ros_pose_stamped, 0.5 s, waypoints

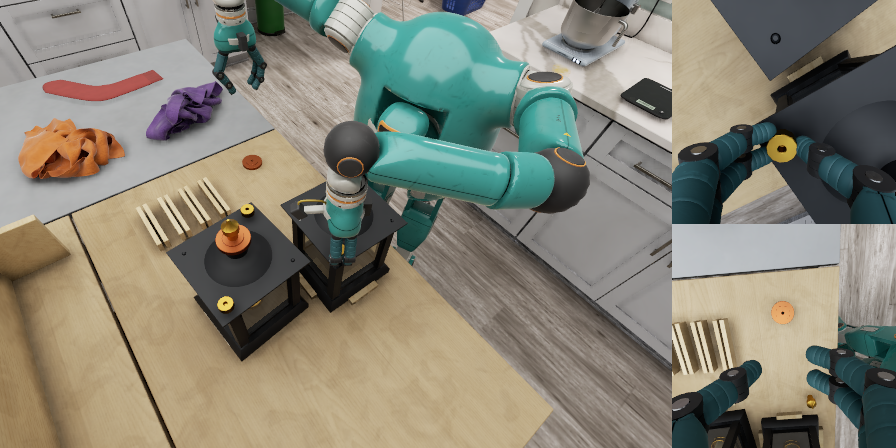R 271 -375 269, 0 0 -100, -93 37 0, 37, tips 0 -28 146, 12 26 147, -12 27 147. L 508 46 223, 0 0 -100, -80 -59 0, 15, tips 0 17 145, 12 -15 146, -12 -16 147. Base. Camera 827 197 770, -53 -27 -80, -53 85 7
right_pose: {position: {x: 0.2714, y: -0.3754, z: 0.2685}, orientation: {x: -0.561, y: 0.828, z: 0.001, w: 0.001}}
right_gripper: {position: 0.0374}
right_thumb: {thumb_x: 0.0000, thumb_y: -0.0278, thumb_z: 0.1458}
right_index: {index_x: 0.0115, index_y: 0.0265, index_z: 0.1465}
right_middle: {middle_x: -0.0115, middle_y: 0.0271, middle_z: 0.1468}
left_pose: {position: {x: 0.5076, y: 0.0459, z: 0.2234}, orientation: {x: -0.893, y: 0.451, z: 0.000, w: 0.002}}
left_gripper: {position: 0.0148}
left_thumb: {thumb_x: 0.0000, thumb_y: 0.0166, thumb_z: 0.1450}
left_index: {index_x: 0.0115, index_y: -0.0146, index_z: 0.1461}
left_middle: {middle_x: -0.0115, middle_y: -0.0158, middle_z: 0.1466}
base: {forward: 0.0000, left: 0.0000, turn_left: 0.000}

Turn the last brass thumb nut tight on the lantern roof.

right_pose: {position: {x: 0.2715, y: -0.3755, z: 0.2684}, orientation: {x: -0.561, y: 0.828, z: 0.001, w: 0.001}}
right_gripper: {position: 0.0372}
right_thumb: {thumb_x: 0.0000, thumb_y: -0.0277, thumb_z: 0.1459}
right_index: {index_x: 0.0115, index_y: 0.0268, index_z: 0.1465}
right_middle: {middle_x: -0.0115, middle_y: 0.0268, middle_z: 0.1470}
left_pose: {position: {x: 0.5079, y: 0.0472, z: 0.2242}, orientation: {x: -0.505, y: 0.863, z: -0.001, w: 0.003}}
left_gripper: {position: 0.0003}
left_thumb: {thumb_x: 0.0000, thumb_y: -0.0103, thumb_z: 0.1308}
left_index: {index_x: 0.0115, index_y: 0.0056, index_z: 0.1366}
left_middle: {middle_x: -0.0115, middle_y: 0.0062, middle_z: 0.1366}
